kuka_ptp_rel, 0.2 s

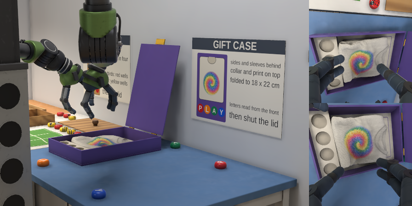R joints -45 3 92 25 -102 55, 355 98 165, 30 11 -95, 94 -19 27, 61, tips 0 -40 146, 12 38 146, -12 38 147. L joints 14 -31 114 43 -39 129, 368 223 164, 27 -11 -96, 93 -24 29, 61, tips 0 40 146, 12 -38 147, -12 -38 146. Torso joints 835. Base. Camera -728 -1167 454, 72 68 -16, 68 -73 0

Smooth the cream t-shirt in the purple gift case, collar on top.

R: PTP_REL {A1 -0.42, A2 -0.34, A3 0.60, A4 -0.10, A5 0.04, A6 0.44}
R: GRIP(61.2)
L: PTP_REL {A1 0.45, A2 -0.51, A3 0.40, A4 0.67, A5 -0.09, A6 -0.84}
L: GRIP(60.6)
SET_base({forward 32.8, left -4.0, turn_left 1.67})
